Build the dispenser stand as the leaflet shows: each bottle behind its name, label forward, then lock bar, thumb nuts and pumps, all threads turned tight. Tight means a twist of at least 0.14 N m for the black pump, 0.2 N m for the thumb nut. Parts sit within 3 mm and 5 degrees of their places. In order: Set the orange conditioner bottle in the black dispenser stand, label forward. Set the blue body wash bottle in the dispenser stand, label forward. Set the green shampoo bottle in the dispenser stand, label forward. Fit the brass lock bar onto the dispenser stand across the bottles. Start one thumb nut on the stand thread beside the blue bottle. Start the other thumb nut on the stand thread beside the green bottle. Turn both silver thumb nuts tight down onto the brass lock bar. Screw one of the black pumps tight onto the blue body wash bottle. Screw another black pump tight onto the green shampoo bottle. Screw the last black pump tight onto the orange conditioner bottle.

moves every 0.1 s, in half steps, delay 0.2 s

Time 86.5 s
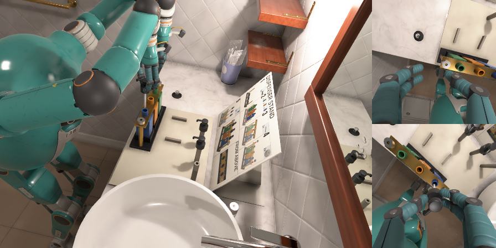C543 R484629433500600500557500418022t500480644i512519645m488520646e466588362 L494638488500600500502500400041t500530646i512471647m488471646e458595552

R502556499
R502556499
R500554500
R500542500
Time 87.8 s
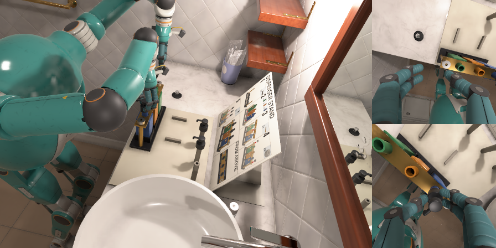C543 R484649433500600499559499419022t500480644i512519645m488520646e470597360 L494638488500600500502500400041t500530646i512471647m488471646e458595552

R500510500
R500510500
R500510500
R500508500
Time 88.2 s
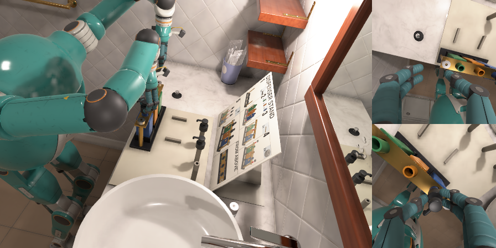C543 R484650432499600498559499419022t500480644i512519645m488520646e470598360 L494638488500600500502500400041t500530646i512471647m488471646e458595552

R500506500
hold
hold
R501502502500544500500t500520492 L502506499500496500500
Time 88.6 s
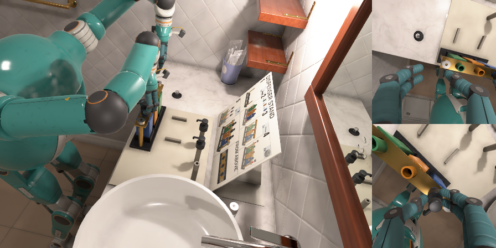C543 R484652432499600498559499419022t500480644i512519645m488520646e471599360 L494638488500600500502500400041t500530646i512471647m488471646e458595552

R503502501500588500500t500518493i500487496m500482494 L505508494500486500500
R502502499500604500500t500519492e489476495 L517506479500466500500
R503502498501606502500t500517493i500489496m500483494 L530504463500446500500
R503502498501606502500t500519492i500487496m500482493 L540508449498426501500
